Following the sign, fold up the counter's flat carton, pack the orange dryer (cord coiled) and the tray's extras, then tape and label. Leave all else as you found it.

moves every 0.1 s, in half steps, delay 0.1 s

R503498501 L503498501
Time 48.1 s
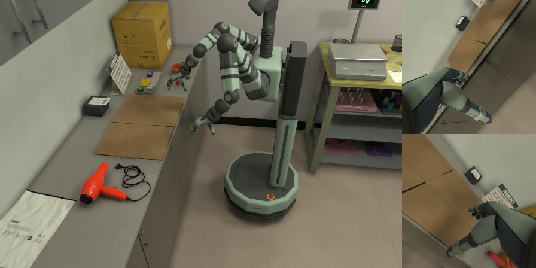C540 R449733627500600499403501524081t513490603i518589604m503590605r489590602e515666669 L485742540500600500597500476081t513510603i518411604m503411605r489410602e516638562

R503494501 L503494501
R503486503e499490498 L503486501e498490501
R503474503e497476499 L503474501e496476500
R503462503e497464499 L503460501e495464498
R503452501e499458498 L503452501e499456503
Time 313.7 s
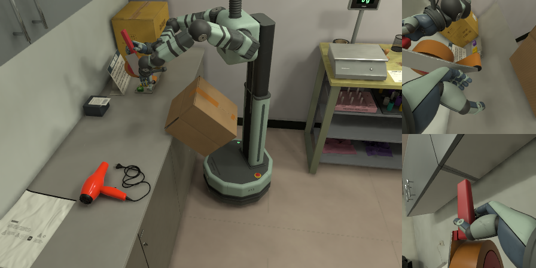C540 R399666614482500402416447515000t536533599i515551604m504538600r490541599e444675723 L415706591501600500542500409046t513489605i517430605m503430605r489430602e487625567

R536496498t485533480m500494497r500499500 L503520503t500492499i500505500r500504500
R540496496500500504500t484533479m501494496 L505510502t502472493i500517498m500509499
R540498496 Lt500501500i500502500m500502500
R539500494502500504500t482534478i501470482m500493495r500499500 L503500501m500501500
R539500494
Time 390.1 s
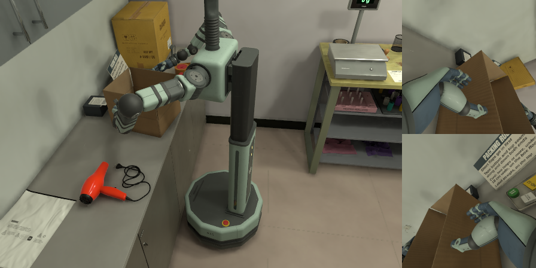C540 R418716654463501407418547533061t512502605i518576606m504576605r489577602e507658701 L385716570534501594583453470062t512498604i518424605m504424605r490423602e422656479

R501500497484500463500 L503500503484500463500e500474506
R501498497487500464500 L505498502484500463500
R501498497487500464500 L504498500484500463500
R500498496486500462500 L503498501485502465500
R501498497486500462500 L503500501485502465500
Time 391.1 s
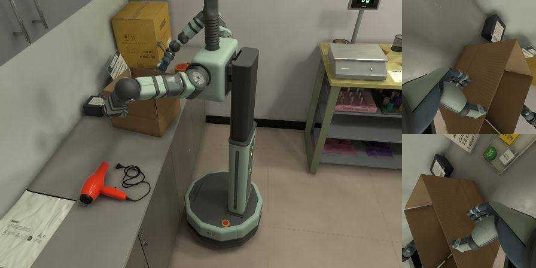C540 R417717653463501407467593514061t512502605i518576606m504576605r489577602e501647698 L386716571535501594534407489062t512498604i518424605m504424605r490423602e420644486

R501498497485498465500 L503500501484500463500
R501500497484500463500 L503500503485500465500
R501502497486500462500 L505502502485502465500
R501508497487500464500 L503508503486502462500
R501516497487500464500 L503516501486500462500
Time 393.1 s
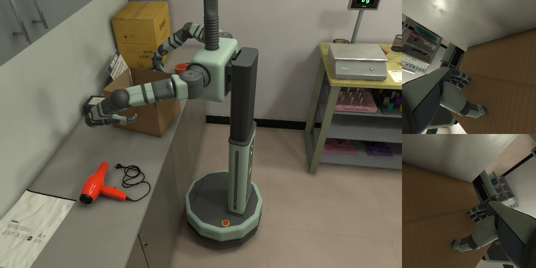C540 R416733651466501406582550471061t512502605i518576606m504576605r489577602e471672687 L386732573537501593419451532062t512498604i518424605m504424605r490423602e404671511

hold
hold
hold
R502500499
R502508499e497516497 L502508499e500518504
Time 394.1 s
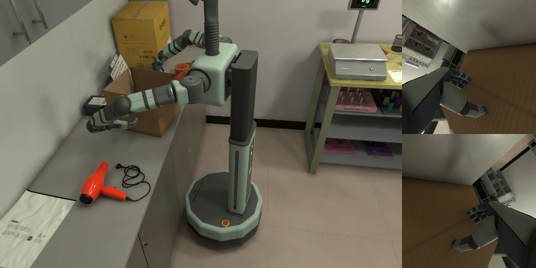C540 R416742651466501406585544470061t512502605i518576606m504576605r489577602e470682686 L386741573537501593417456533062t512498604i518424605m504424605r490423602e404681513

R502530499e497540499 L502530499e499540503
R502512499 L502512499e499522498
L504502498500500500500
hold
hold
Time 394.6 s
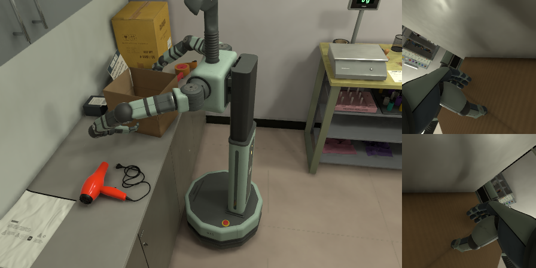C540 R416749651466501406585544470061t512502605i518576606m504576605r489577602e470689686 L387748573537501593416456533062t512498604i518424605m504424605r490423602e404689513

hold
R498514490 L505512513
R494526481499502498500 L509524527
R492524475 L511522530
R493512477 L510510524
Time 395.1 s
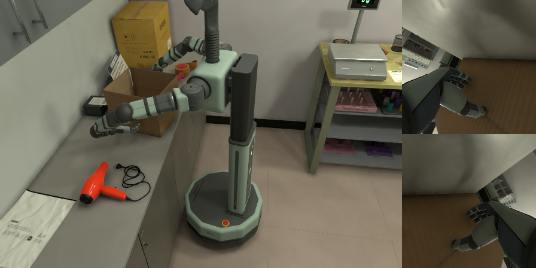C540 R416752649466501406585544469061t512502605i518576606m504576605r489577602e469691685 L387751576537501593416456533062t512498604i518424605m504424605r490423602e404691515

R495504478 L510504520
R497502482 L511502515
R497500482t501501500 L511500515500502500500t501499500
hold
Rm500502501 Lm501498501
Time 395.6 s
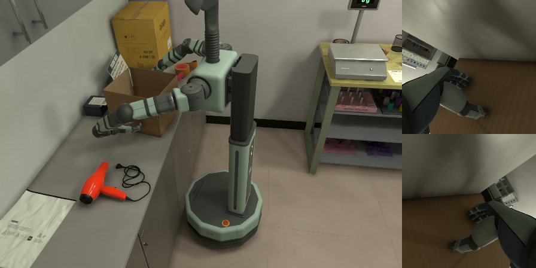C540 R415754647464501407584543468063t512500604i518576605m503575605r489577602e468693684 L388753579536501593416456533063t511500604i518424605m503425605r490423602e403692516

Rt502503501 Lt502497501i500499500
R497494482501498502500 L509494516501502502500i500498500
R497478482502498506500i500501500 L511478515504500505500t503496501m500498501
R499458481503498512500t502504501m500503502 L511458515506500510500
R500444480507498523500 L513444514510502524500t502496500
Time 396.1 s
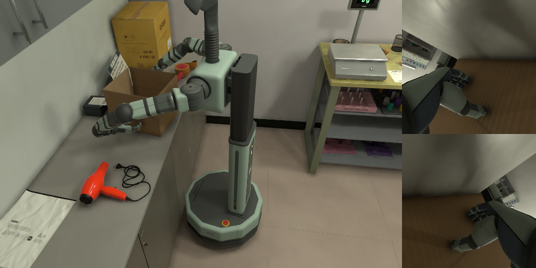C540 R414752647464501407584545468063t514501605i518577605m503576604r489577602e469692685 L388751579536500593417455532064t513499605i518422605m504423605r490423602e404691515

R504442479512498534500t500503500 L516442513514502533500i500501500
R504444479514498539500m500502501 L517444515516502537500
R503448481514498539500t499507500i500496500m500498500 L515446515516502539500t500497501m500501502
R503452481514498539500t499516500i500490500m500494500 L513450516516502539500t500498501i500502500
R502454480514498539500t499518499i500490500 L513454516516502539500m499502502
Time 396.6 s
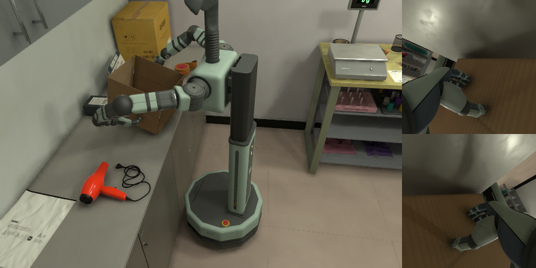C540 R416739647463501407566570475061t514503605i518575605m503578605r489577602e477677691 L389738579536501593434429526063t514496605i518423605m504420605r490423602e406675506

R502456480516498539500t499513500i500495500m500495500 L515456515516502539500t499500500m499504501
R504462479516496537500t499507500i500501500m500498500 L515458515516502539500
R504466479516496537500t498501500i500504500 L513462516518502538500t499503499m500507501e516458487
R504470479516496539500t498499500i500505500m500501500 L511466517518502538500t500503500m500508501e516464487
R502474480518496538500t498498500m500502500 L511470517518502538500t500504500m500509502
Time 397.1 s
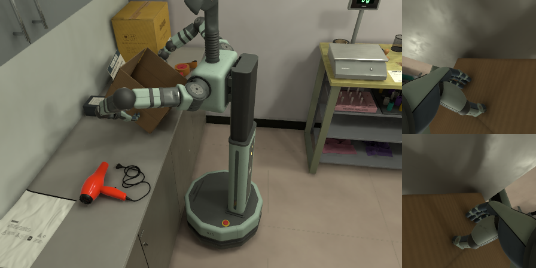C540 R417730647462500408539591484051t514508604i518570606m503573605r489577602e488666695 L390730578536502593461409516061t512495605i518424605m503419605r490423602e411663499

R502480480518496538500i500504500 L513474516518502538500
R500482480518496538500t499499501i500504500 L513478514518502538500t501504500m500509501
R502486480518496538500t499500501m500502501 L511482517518502538500m501509501
R500492480518496538500t499500501 L511488517520502537500
R500496480517496536500t499502500 L511492517520502537500
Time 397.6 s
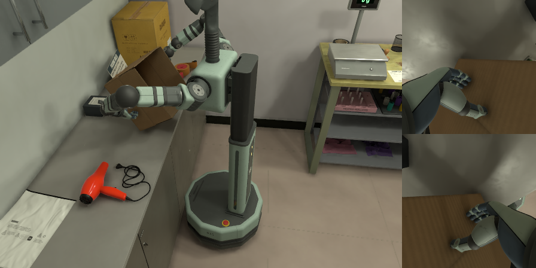C540 R417727646462500408506600497060t513501605i518573606m503574605r489577602e496661696 L391726578536502593494400505064t512499604i518424605m503423605r490423602e416657494

R500500480517498536500 L509496516518502538500
R499502481518498538500m500503500 L509498516518502538500t501500500
R499510481518498538500 L511504517520502537500t501499500
R499512481518498538500 L511506517520502537500
R499506481517498536500 L510500518520502537500t501498500
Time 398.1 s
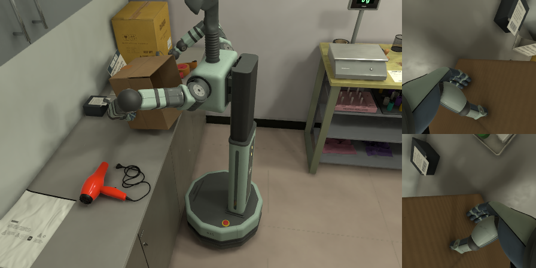C540 R417729646462500408474596511062t513500604i518574606m503574605r489577602e502663698 L390728578536502593527404492064t512500604i518424605m504424605r490423602e419658489

R497492482517498536500 L510486518520502537500
R497472482518498538500 L510466518520504537500t501497500
R497454482518500538500i500502500 L509448516520504537500
R497448482518500538500 L509442516520504537500m500505501
R495452483517498536500 L509444516520502537500t502497501m500505502
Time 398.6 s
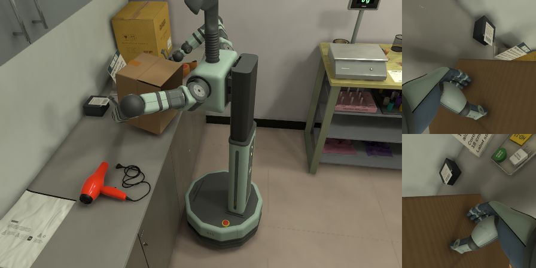C540 R417724647461500408444580523062t513500604i518574605m503575605r489577602e508666700 L389724579536503593557420480064t512499604i518424605m503423605r490423602e422660483

R493458483517498536500 L507450517520504537500t502497501
R490460482518500538500 L507456517520504537500t502497501
R490466482518500538500 L507462517520504537500
R492472482518500538500 L508468518520504537500m501507501
R492480482518500538500 L508474518520504537500
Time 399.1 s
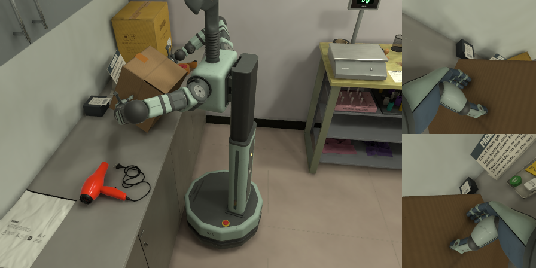C540 R415715647461500408422554533063t513500604i518574605m503576605r489577602e514668701 L387714579536502593579446471063t512498605i518424605m503422606r490423602e425663478

R492484482518500538500 L508480518520504537500
R490490482517500536500 L508486518519504535500
R490496482517500536500 L507492517519506535500
R490502480516500539500 L507498517520506537500t503497500m501507500
R489506483516500539500 L506502519520504537500
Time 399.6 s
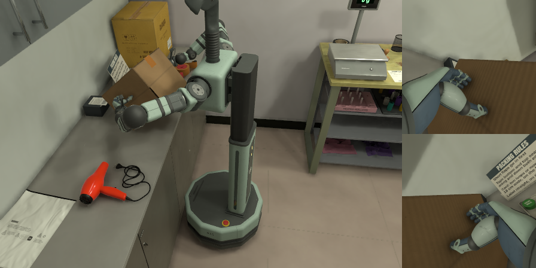C540 R413713647461500408410521538062t513500604i517575605m503576605r489577602e511673701 L385713580536501593592480465063t512499605i518424605m503423605r490423602e423669478

R489514483516500537500 L506510519519504535500
R489520483518500538500 L505518517517506536500
R489526483518500538500 L503524518517506536500t502494500
R487528484516500539500 L503526518520504537500t502494501
R485534485516500537500 L503534516520504537500t502494501m500504502
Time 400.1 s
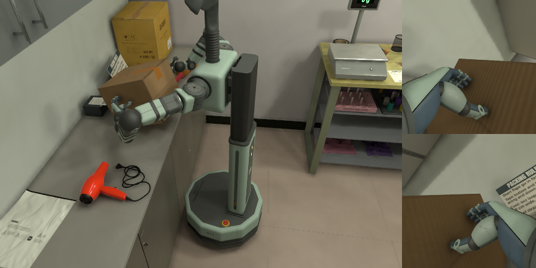C540 R411719648461500408409485539062t512501604i517575605m503576605r489577602e501681700 L382718580536501593592515464063t513500604i518424605m504425604r490423602e416679485

R487540484516500537500 L503540516517504536500
R489542483513500531500 L503542518514504529500t502494501e483578548
R492538482510498524500e464564476 L507538517511504521500m501504502e495576535
R494528481506498515500e481550482 L511530515507504512500t502494501m501503502e499556524
R498522479e491534489 L515520515504504505500e500536520
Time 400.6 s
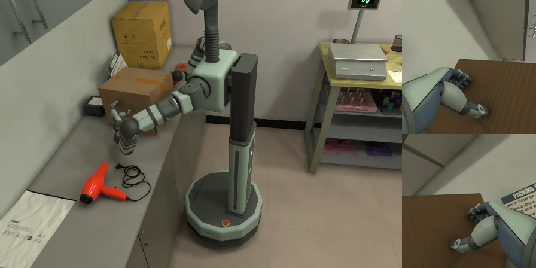C540 R408729648460500408417458536062t512501604i518576605m503576605r489577602e490697696 L380728581536500593584543467062t513499605i518424605m503425605r490423602e412696495

R499512481 L515510515t502494500e499520513
L514504518m500503501
Lt501496500
hold
L513498516t500497500
R501504491 L509498507m500504500
R506502504 L503498497
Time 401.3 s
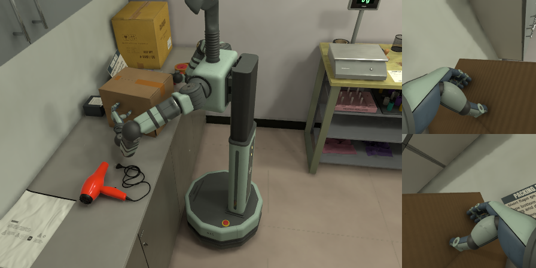C540 R409731648461500408417456535061t516503604i519577605m504576605r489577602e490701695 L380730581536500593584544467061t513497605i518424605m503423606r490423602e412701496

R510500520 L496496480t500499500e508508488
R516488532500502500500t498499500m500501501 L490488465t499503500m500501500e512502477
R518460533e536476518 L488462462m500498500e514480466
R516434528 L489434470m500497499
R513428521t500499500 L495426478t500502500
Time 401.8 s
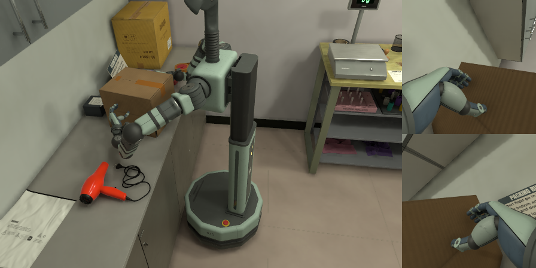C540 R411729653461500408417457535061t513503604i518576605m504577605r489577602e494698697 L378728575538500593583543466059t513496605i518424605m503426606r490423602e414699491

R511440515 L497440484
R506466508 L498466490m500499500
L498486496
hold
R502498499
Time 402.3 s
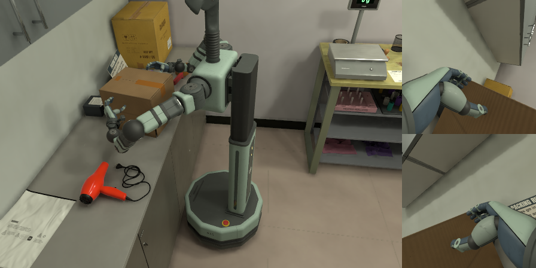C540 R413717657461500408417456535062t512502604i518576605m504577606r489577602e501690700 L377715572538500593583543466062t513498605i518424605m503423605r490423602e417691485

hold
R504488498e497494499 L504490498e497494503
R502476499e497480499 L504476498e499480503
R502460499e497464499 L502458499e499464503
R502446499e500454500 L504446498e501454502
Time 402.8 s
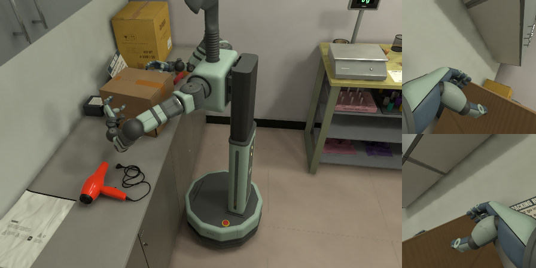C540 R413714657461500408417456535062t512502604i518576605m504577606r489577602e501688700 L377713572538499593583544466062t513498605i518424605m503423605r490423602e417689485

R504446498e500452500 L504446498e500452500
R502450499e498454501 L502450499e500454500
R503456501e497458499 L502454499e497458503
R502458499e496462500 L502460499e498462505
R502462499e496464500 L503462501e498466505
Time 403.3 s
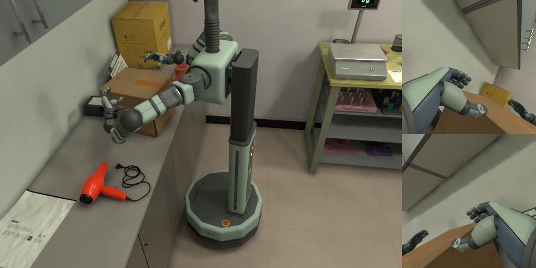C540 R413701657461500408417456535062t512502604i518576605m504577606r489577602e502676700 L377700572538499593583544466062t513498605i518424605m503423605r490423602e417676484

R502462499e496466500 L502462499e500468504
R502470499e492470497 L502470499e496470506
R504484498e490482498 L504486498e496484510
hold
hold
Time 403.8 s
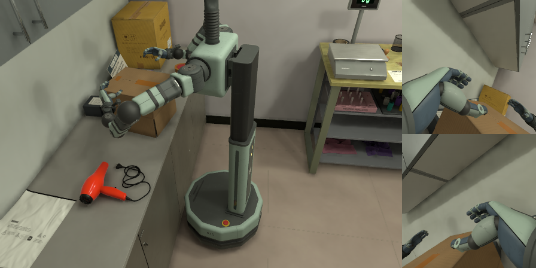C540 R413694657461500408417456535062t512502604i518576605m504577606r489577602e501667700 L377693572538499593583544466062t513498605i518424605m503423605r490423602e417668485

hold
hold
hold
B498494506
B494483517
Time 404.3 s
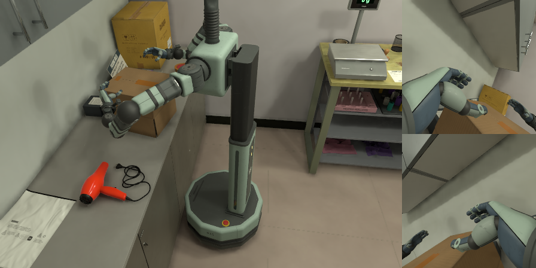C540 R413694657461500408417456535062t512502604i518576605m504577606r489577602e501667700 L377693572538499593583544466062t513498605i518424605m503423605r490423602e417668485

B489471530
R510498509498500501500 B485460541
B482450550
B480442558
B479439563
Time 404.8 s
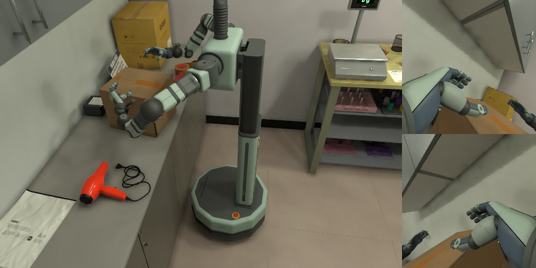C540 R415694658473500404413457524062t512502604i518576605m504577606r489577602e498667711 L391693569525499597587544478062t513498605i518424605m503423605r490423602e439668487

L498500501 B478437565
B478437564
B480441560
B482447555
B484455546
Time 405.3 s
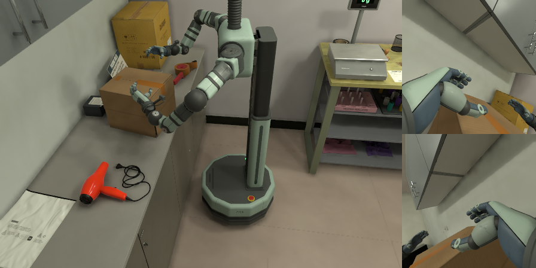C540 R419694662498499400410456502062t512502604i518576605m504577606r489577602e485667734 L418692569501500600590544500062t513498605i518424605m503423605r490423602e486668503

B487465536
B492477524
B496490512
hold
hold
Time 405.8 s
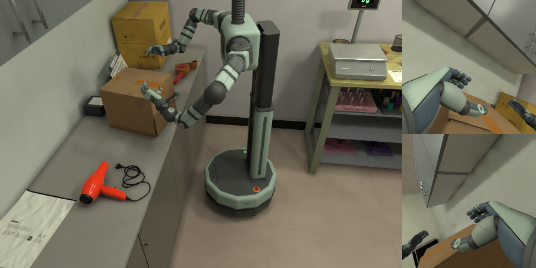C540 R419694663506499400410457495062t512502604i518576605m504577606r489577602e479667740 L425693571493500600590543507062t513498605i518424605m503423605r490423602e499668510

hold
hold
hold
hold
hold
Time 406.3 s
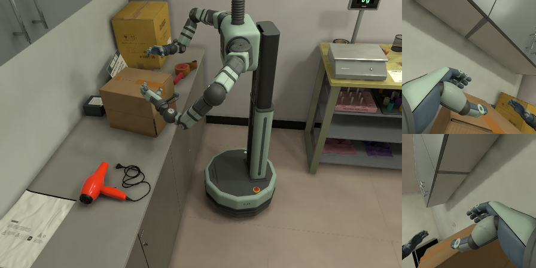C540 R420694662505500400410457495062t512502604i518576605m504577606r489577602e480667740 L425693570493500600590544507062t513498605i518424605m503423605r490423602e500668510

hold
hold
hold
R513518510505506502500t500503500i500498500m500497500r500498500 L500498504493504503500t500498500i500503500m500503500r500503500
R524538520510514502500t500505500i500496500m500495500r500495500 L495498509483508507500t500494500i500507500m500506500r500507500
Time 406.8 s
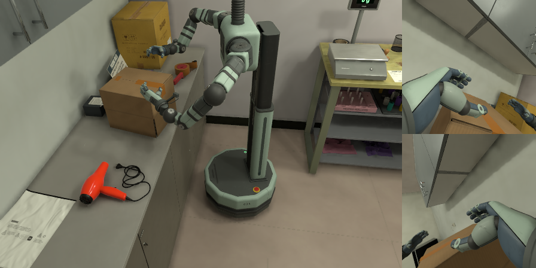C540 R420694662505500400410456495062t512502604i518576605m504577606r489577602e480667740 L425693570493500600590544506062t513498605i518424605m503423605r490423602e500668510

R535556531515520505500t500505500i500496500 L489498511476512510500t500491500i500506500m500509500r500505500
R542564539517522504500t500505500i500496500m500495500r500495500 L488498512471514514500t500495500i500505500m500505500r500505500
R544566542519522503500t500504500i500496500m500496500r500496500 L488498514468516516500t500496500i500505500m500505500r500505500
R542562543516522502500t500506500m500498499 L487500516467516514500t500496500m500503500r500505500
R543558545515518500500t501524496i499487498m500493498 L487500514469516513500t500496500m500501500
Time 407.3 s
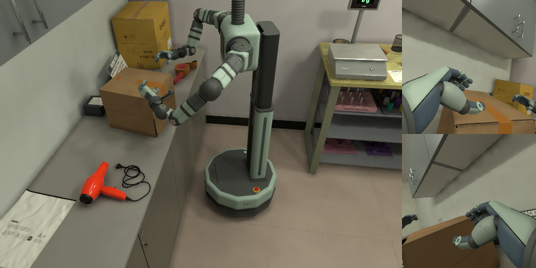C540 R429711672485515402412454507047t513510604i518570605m504570606r489569602e488671745 L422694573505526596583552482044t513490605i518433605m504433605r490432602e494662512

R543554545516516496500t500501500i500499500m500499500 L487500514469516513500t501478496i500512499m500506499
R541548546517514495500t500495500 L487498516469516515500t500499500i500501500m500501500
R540544548517514493500 L489498515468516516500
R536542550517512493500i500502500 L489500515467514514500
R534538551516510491500 L489500515467514514500
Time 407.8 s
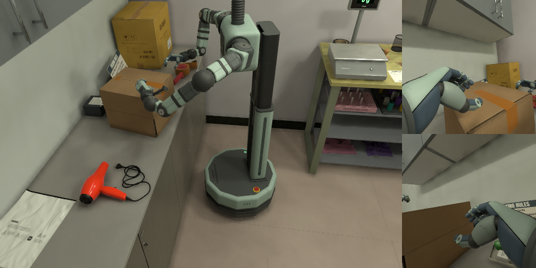C540 R438725685473530409411457512045t513511604i518569605m504568605r489569602e497671749 L418695577513553584572553455038t513485605i518436605m504435605r490434602e488653517

R532534550518508490500 L489500515469516513500i500499500
R532532550521506489500 L487500516469516515500
R529532549523506488500 L487500516469516515500
R525530548524506485500 L489500515469516513500
R520528548526504485500 L491500515469516513500
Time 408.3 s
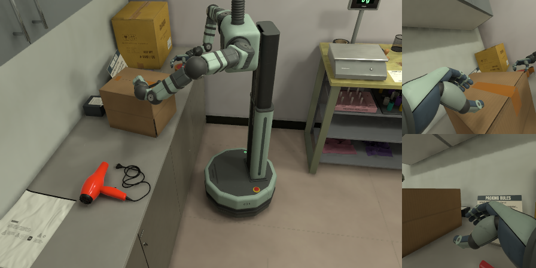C540 R445734697472548417408463510046t513510604i518569605m504568605r489569602e507667753 L415696580515574565559546434040t513487605i518435605m504434605r490434602e482645523

R518524547529504486500e593494509 L491500515469516513500
R514522544532504484500e580492503 L491500515469514515500
R511524541533504482500 L490502513471514514500
R507522536534504483500 L490502513472514512500
R503520533536504483500 L490502513474512511500
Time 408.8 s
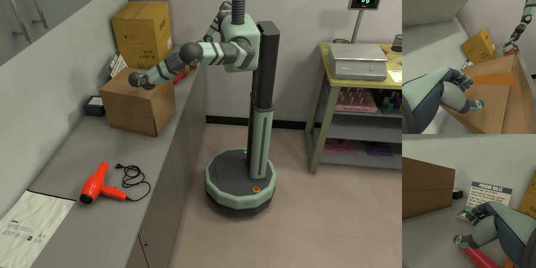C540 R448741710477572434404474505046t513510604i518569605m504568605r489569602e528665755 L411697583513590541544532416040t513487605i518435605m504434605r490434602e477635534

R499518529536504483500 L492502512476512510500
R498518527535504485500 L496502510479512511500
R497518523535502485500 L495502509478510509500
R493516520535504485500 L495500509480508509500
R491516519535504485500 L495500509482510508500
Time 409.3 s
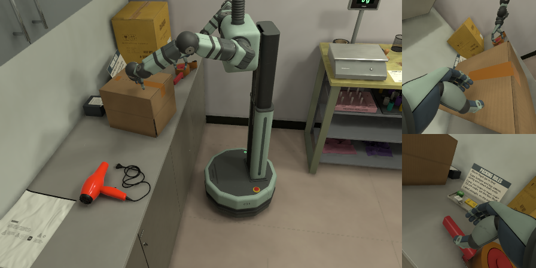C540 R448747718487591461401487502046t513510604i518569605m504568605r489569602e531663755 L408697585508598520533516407040t513487605i518435605m504434605r490434602e474627544

R490516517536504487500 L497502508482510510500
R489516515536504487500 L496502506482508510500
R489516511536504487500 L496502506483508507500
R489512509530504489500 L499500507487508505500
R492510508523504493500 L500500504489506505500
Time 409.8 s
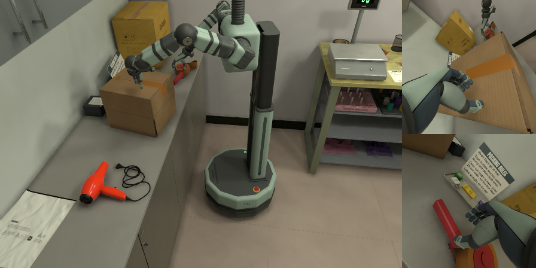C540 R445752724497600492400497504046t513510604i518569605m504568605r489569602e523663756 L406698587502600504525503403040t513487605i518435605m504434605r490434602e473623553

R497504503514502496500
R500500500
hold
R501498497500500500500
hold
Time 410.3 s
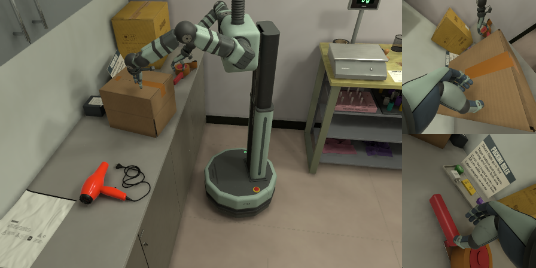C540 R444753725499600500400500505046t513510604i518569605m504568605r489569602e519663755 L406698588500600500523500403040t513487605i518435605m504434605r490434602e472621556

R502498499
hold
hold
R503498497 L505500496
R504498494
hold
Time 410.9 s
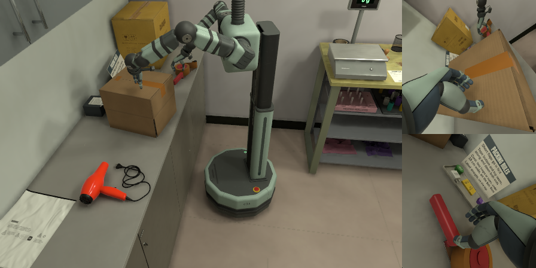C540 R444753725500600500400500505046t513510604i518569605m504568605r489569602e519663755 L406698588500600500523500403040t513487605i518435605m504434605r490434602e472621556

hold
R502498499
hold
L501510497
L499532498
L499546498
L499542498
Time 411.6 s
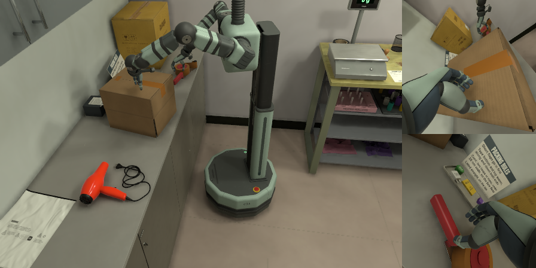C540 R444753725500600500400500505046t513510604i518569605m504568605r489569602e519663755 L406701588500600500523500403040t513487605i518435605m504434605r490434602e471623556

L499530498
L502518499
L504518498
Lt499499500
hold
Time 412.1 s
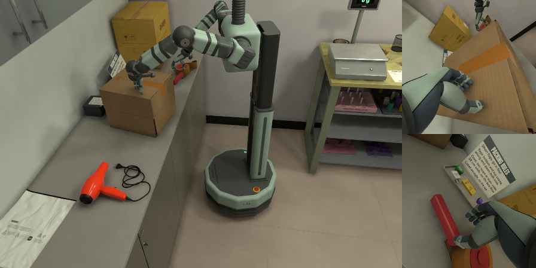C540 R444753725499600500400499505046t513510604i518569605m504568605r489569602e518663755 L405706588499600500523500403041t513488605i518435605m504435605r490434602e469627557

Lt499498500
Li500499501
R502510499500502500500 Lt498498500m500498501
R505528502500506500500 Li500498501
R506544504502508499500 Lt498497500
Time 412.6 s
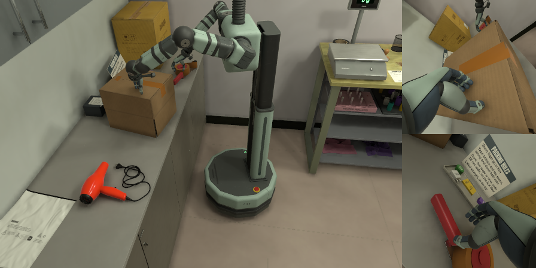C540 R445756725500600500400500507046t513510604i518569605m504568605r489569602e517664755 L405706588499600500523501403041t513488605i518435605m504435605r490434602e469627556

R506548504502508499500 Li500498500
R503544501
R502538499500502500500 Li500498500m499499501
R500532500
R500530500 Lt497497500m499498501
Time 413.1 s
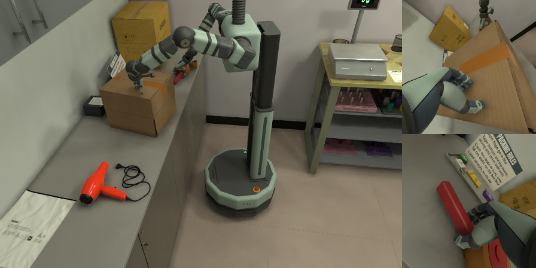C540 R445766725500600500401500510046t513510604i518569605m504568605r489569602e510666754 L405706588499600500523500403041t513488605i518435605m503435605r490434602e469627557

R499526498 Lt497496500
R499522498 L503518497i500497500
R499514498
Li501497500
R504510498r500502501
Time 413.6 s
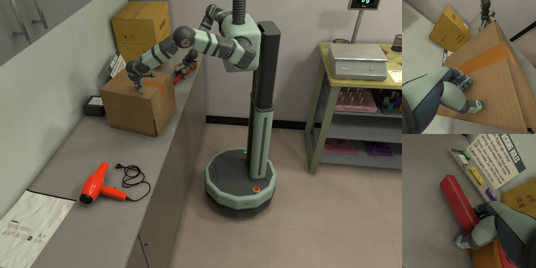C540 R445770726499600500401499511046t513510604i518569605m504568605r489568602e505667753 L406706588499600500523500403041t513487605i517433605m503434605r490434602e469627557

Li501500500
Rm500501500
R504502498t500504500i500497500m500497500r500497500 Lt498497499m501499500
R504488498t500506500i500495500m500495500r500495500 Li500501500
R502482499i500495500r500495500 Li499502500
Rt500504500i500495500m500495500r500495500 Lm500499501
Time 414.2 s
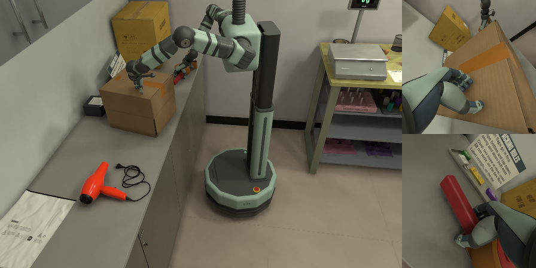C540 R445769726500600500401500510039t513514604i518565605m504565605r489565602e506667753 L405706588499600500523500403041t513487604i519433605m503434605r490434602e469627557

Rt500503500i500495500m500495500r500495500
Rt500503500i500495500m500495500r500495500
R499498498t500503500i500495500m500495500r500495500 Lt499497500
Rt500503500i500495500m500495500r500495500 Li499502501
R499498498t500504500i500495500m500495500r500495500 Lt499497501
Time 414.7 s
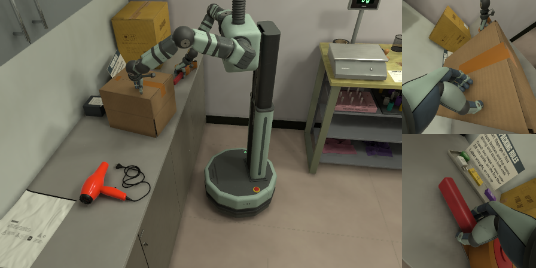C540 R445768726500600500401500510027t513518604i517558605m504558605r489558602e507666753 L405706588499600500523501403041t512487604i518434605m503435605r490434602e469627556

Ri500499500m500495500r500495500 Li498502501
Rt500504500i500501500m500495500r500495500
Rt500499500m500495500r500495500 Lt500497500
Rm500497500r500495500 Lt501497500i499501500
Rt502519494i500488496m500495497r500498500
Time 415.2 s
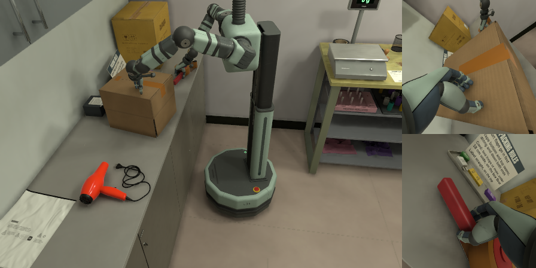C540 R445768726500600500401500510022t513520604i518557606m504552606r489550602e507666753 L406706588499600501523501403040t511487605i517435606m503434606r490434602e469627556

Rt505539482i499477491m500490495r500499500 Lt502497500
Rt507548469i499471486m501486492 Li499501499
Rt506545470m501485492
Rt506544470i500470485m501483491r500498500 Lt502497499
Lt502497500
